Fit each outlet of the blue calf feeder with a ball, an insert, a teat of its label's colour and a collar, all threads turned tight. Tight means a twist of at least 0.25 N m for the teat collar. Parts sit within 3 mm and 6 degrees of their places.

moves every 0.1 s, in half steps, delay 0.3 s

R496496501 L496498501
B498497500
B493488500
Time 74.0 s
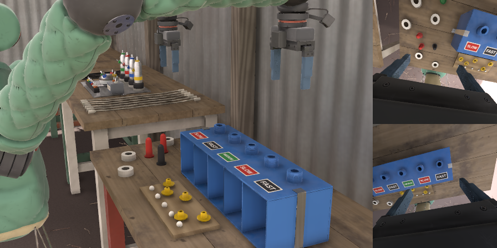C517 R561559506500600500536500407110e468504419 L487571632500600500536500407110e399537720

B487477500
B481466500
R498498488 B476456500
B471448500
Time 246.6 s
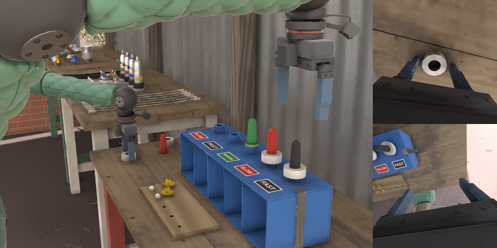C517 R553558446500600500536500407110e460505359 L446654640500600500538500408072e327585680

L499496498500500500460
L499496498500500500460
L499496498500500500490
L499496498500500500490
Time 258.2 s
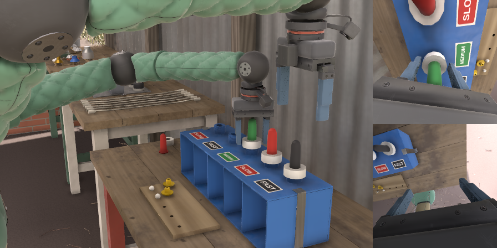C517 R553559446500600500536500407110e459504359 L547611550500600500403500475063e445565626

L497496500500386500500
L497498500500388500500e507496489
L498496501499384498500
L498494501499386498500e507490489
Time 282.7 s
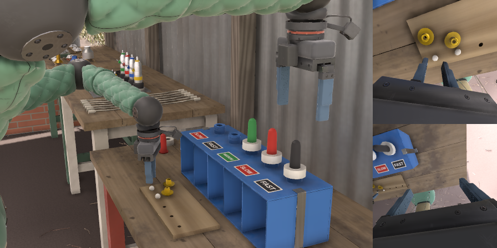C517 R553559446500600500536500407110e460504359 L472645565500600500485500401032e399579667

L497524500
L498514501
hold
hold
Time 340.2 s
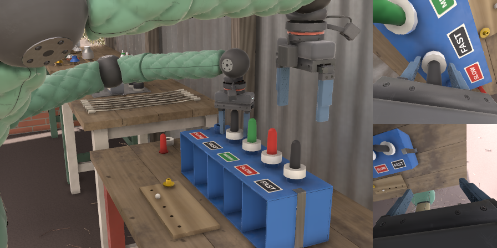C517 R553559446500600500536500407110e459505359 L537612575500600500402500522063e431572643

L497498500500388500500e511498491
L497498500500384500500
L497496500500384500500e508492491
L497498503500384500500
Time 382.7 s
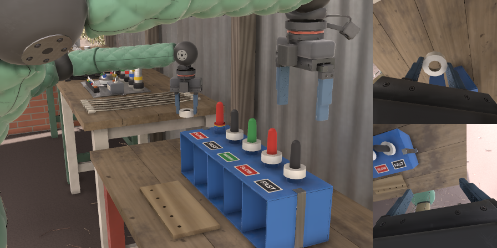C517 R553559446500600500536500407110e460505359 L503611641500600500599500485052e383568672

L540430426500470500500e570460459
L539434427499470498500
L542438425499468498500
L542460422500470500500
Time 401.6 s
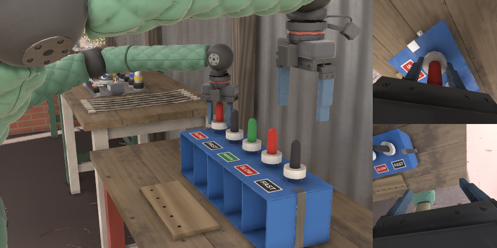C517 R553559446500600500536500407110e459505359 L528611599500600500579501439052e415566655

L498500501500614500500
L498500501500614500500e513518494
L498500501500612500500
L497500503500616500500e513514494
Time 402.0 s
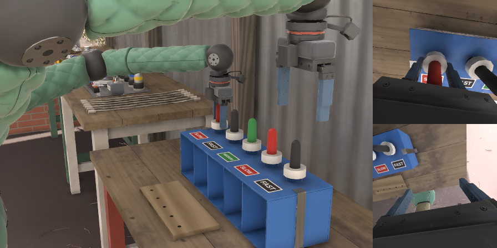C517 R553559446500600500536500407110e459505359 L528611599500600501506501400052e415569656

L497500503498614501500
L497500503498614501500e509512495
L498500501500614500500
L498500501500616500500
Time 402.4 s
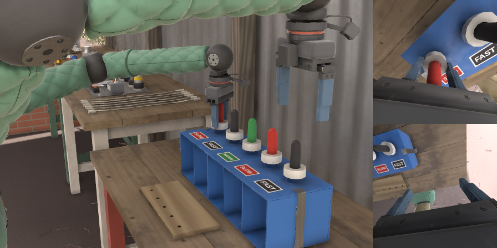C517 R553559446500600500536500407110e459505359 L528612599500600500430500428052e415571656

L498500501500616500500e515518493
L497500503500616500500
L497500503501616502500e512510493
L497500503501618502500
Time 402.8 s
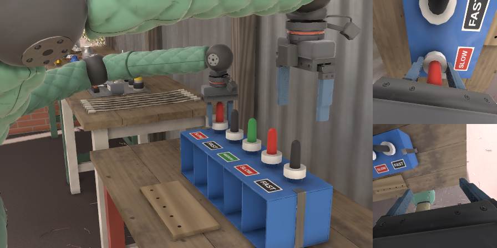C517 R553559446500600500536500407110e459505359 L528612599501600500400501502052e415573656

L498500501501614502500e512512493
L498500501501616502500
L498500501501616502500e514510491
L498500501500614500500
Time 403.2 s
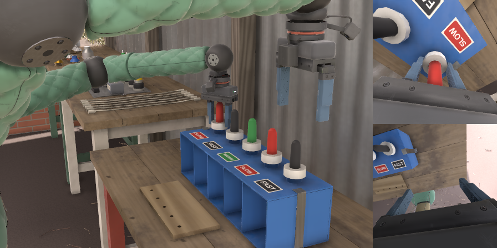C517 R553559446500600500536500407110e459505359 L528612599500600500435501576052e416575656

L498500501502604499500e512508493
L498500501502584499511
L498500501502550499500
L498500501502522499500
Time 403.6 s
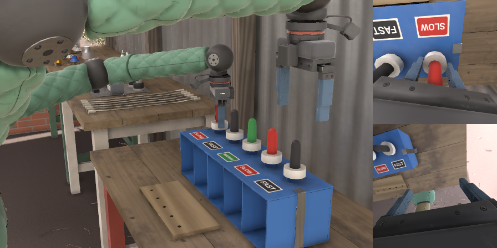C517 R553559446500600500536500407110e459505359 L527612599500600500510500600052e416576656

hold
L496494501
hold
hold
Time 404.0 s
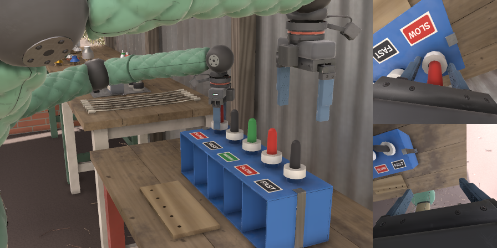C517 R553559446500600500536500407110e459505359 L528612599500600500533500595063e416577656

hold
hold
L498498501500454500500
L497498500500406500500e508496494
L497498500500386500500
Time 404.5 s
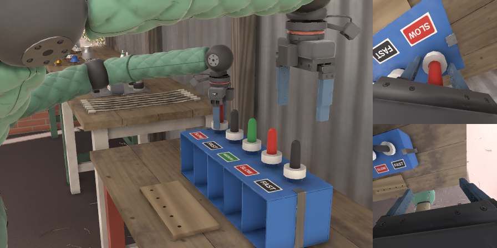C517 R553559446500600500536500407110e459505359 L528612599500600500532500595063e416577656

L497496503500388500500
L498498501499388498500e506498495
L498498501499384498500
L496496501500386500500
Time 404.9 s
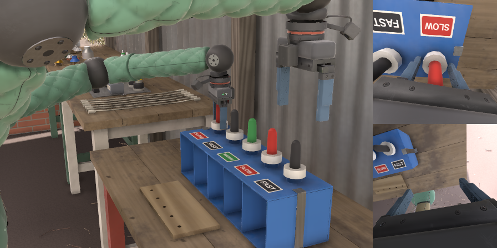C517 R553559446500600500536500407110e459505359 L528612599500600500461500592063e416576656

L496498501500384500500e512500493
L497498500500386500500
L497496500500386500500e509492492
L497498500500386500500
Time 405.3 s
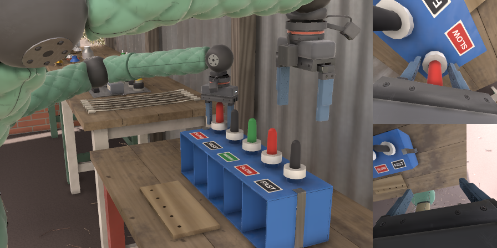C517 R553559446500600500536500407110e459505359 L528612599500600500405500532063e415574656

L498496501500384500500e509494492
L498498501500386500500
L497496503500388500500e508496494
L496498501500386500500
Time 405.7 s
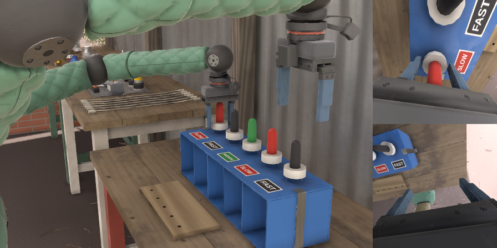C517 R553559446500600500536500407110e459506359 L528612599500600500408500460063e415573656

L497496500499384498500e508494494
L497496500499386498500
L497496503500386500500e508494494
L497498503500384500500
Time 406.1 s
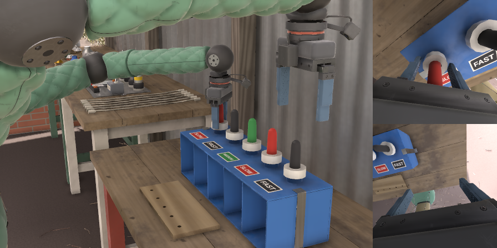C517 R553559446500600500536500407110e459505359 L528612599500600500478500403063e415570656

L498496501500388500500e509494492
L497498500500386500500
L497498500500386500500e511494491
L497498500500386500500
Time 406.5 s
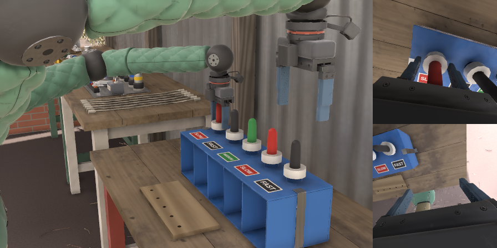C517 R553559446500600500536500407110e459505359 L528612599500600500557500418063e414568656

L498496501499388498500e509492492
L497496503499398498500
L497496503500414500460
L497498500500446500460
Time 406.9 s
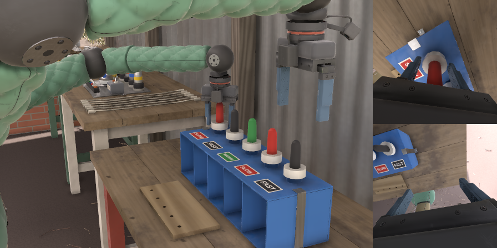C517 R553559446500600500536500407110e459505359 L528612599500600500599500486063e414565655

L497498500500476500460
L497498503500494500460
L497498503500498500490e509498492
L498498501500500500490
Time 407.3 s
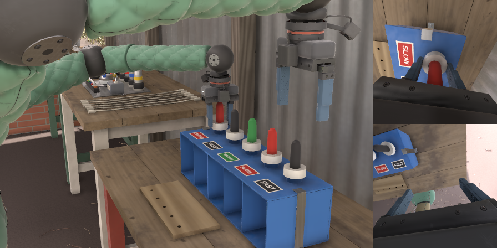C517 R553559446500600500536500407110e459505359 L528612599500600500596500529052e414565655

L498498501500500500490
hold
hold
hold
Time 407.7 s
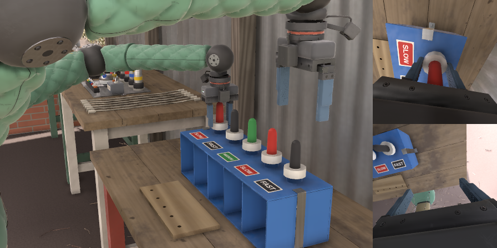C517 R553559446500600500536500407110e459506359 L528612599500600500596500530052e414563655

L497498503500542500500
L497498503500586500500
L497500503500604500500e510516497
L498500501500604500500
L498500501500604500500
L498502501500606500500e512520496
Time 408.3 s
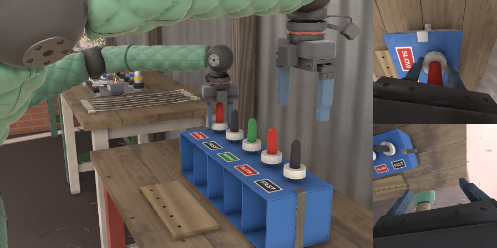C517 R553559446500600500536500407110e459505359 L528612599500600500600500491052e414565655

L498502501500604500500
L498502501500604500500e512518496
L498504501500604500500
L498504501500606500500e507516496
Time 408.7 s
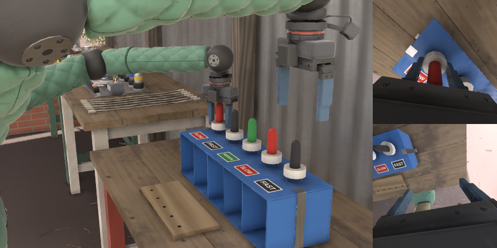C517 R553559446500600500536500407110e459505359 L528612599500600500566500425052e415568656

L498504501500604500500
L498506501500602500500e507516496
L498506501500604500500
L498506501500602500500
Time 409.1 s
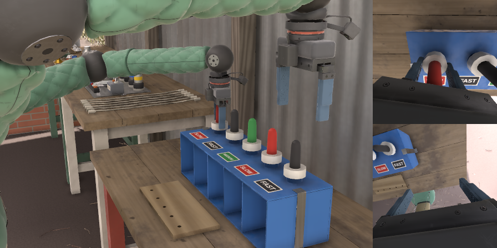C517 R553559446500600500536500407110e459506359 L528612599500600500497500400052e415570656

L498506501500594500500e512518496
L498506501500584500500
L498506501500576500500e509510495
L498506501500574500500
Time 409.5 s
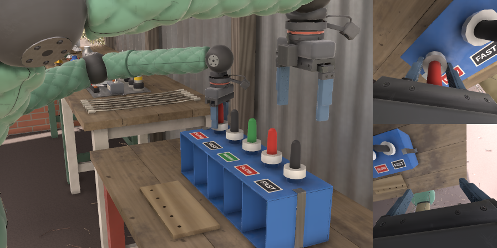C517 R553559446500600500536500407110e460505359 L528612599500600500430500429052e415572656

L498506501500570500500
L498506501500566500500
L498502501500554500500e511510494
L498498501500542500500
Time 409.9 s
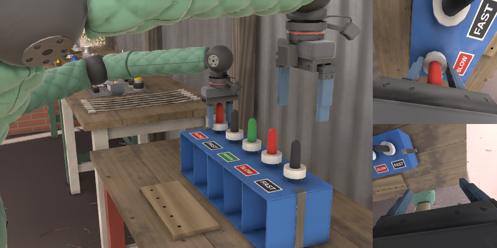C517 R553559446500600500536500407110e460505359 L528612599500600500403500476052e415573656

L498498501500530500500
L497498500500524500500
L497498500500518500500
hold
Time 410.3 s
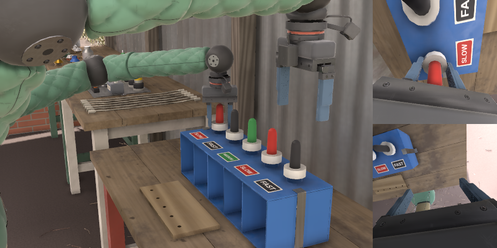C517 R553559446500600500536500407110e460505359 L528612599500600500400500510053e416574656

hold
L498498501500504500513
hold
hold
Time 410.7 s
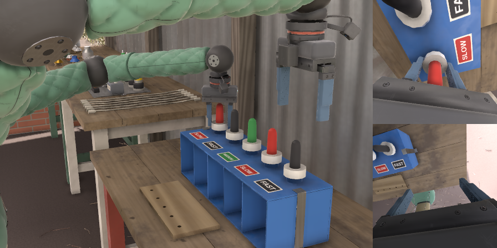C517 R553559446500600500536500407110e459505359 L528612599500600500401500517053e416574656

hold
hold
L496496501
hold
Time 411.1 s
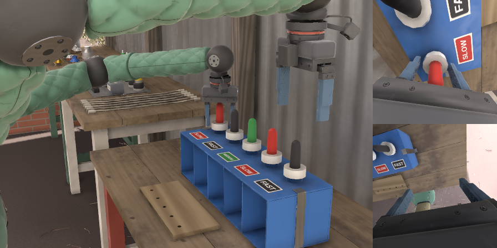C517 R553559446500600500536500407110e459505359 L528613599500600500402500518066e416574656

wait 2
L497486500500500500514
L497470500e511490491
L497442500e511478488
L498420501e513466484
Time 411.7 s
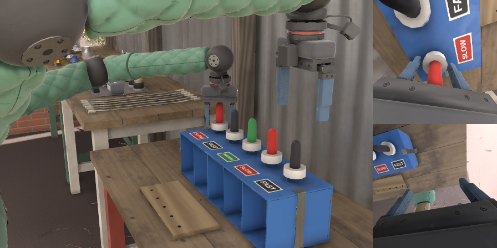C517 R553559446500600500536500407110e459505359 L528612599500600500402500519066e416574656

L498406501e512462483
L496402501e512462483
L483416495e504470489
L468432490e495476497
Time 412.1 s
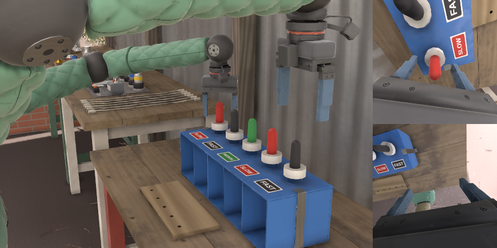C517 R553559446500600500536500407110e459505359 L528600599499600500402499519080e416566654

L444448481e477466506
L424456474e460456514
L422470474e461470516
L431480476e473492514
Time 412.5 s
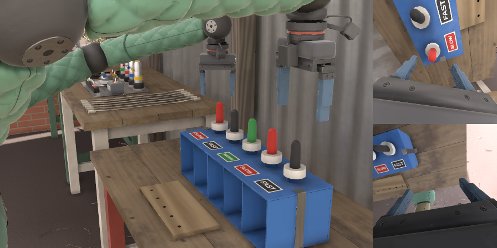C517 R553559446500600500536500407110e459505359 L523584597500600500402500518080e413558654

L453492484e486502509
L471494490
hold
hold
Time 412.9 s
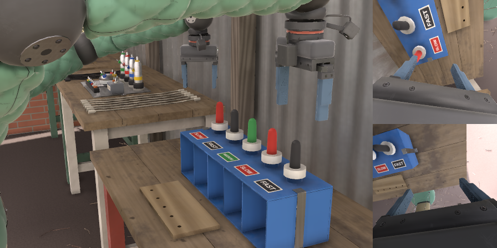C517 R553559446500600500536500407110e459505359 L509578592500600500402500519080e405553658

L496498501
hold
hold
hold
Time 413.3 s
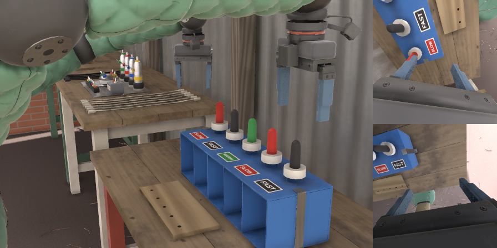C517 R553559446500600500536500407110e459505359 L507578591500600500402500518080e404553658

hold
hold
hold
hold
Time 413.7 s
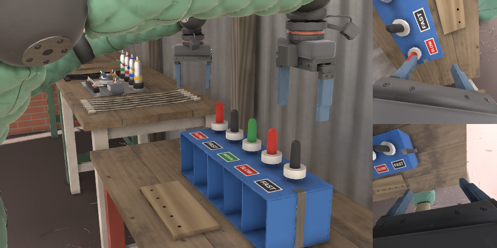C517 R553559446500600500536500407110e459505359 L507578591499600500402499518080e404553658

hold
hold
hold
hold
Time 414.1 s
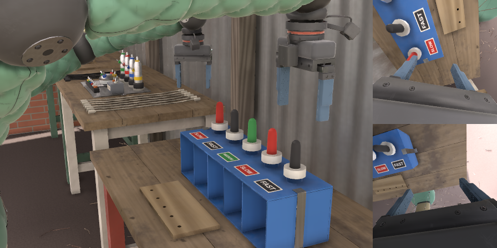C517 R553559446500600500536500407110e459505359 L507578591499600500402499519080e404553658

done
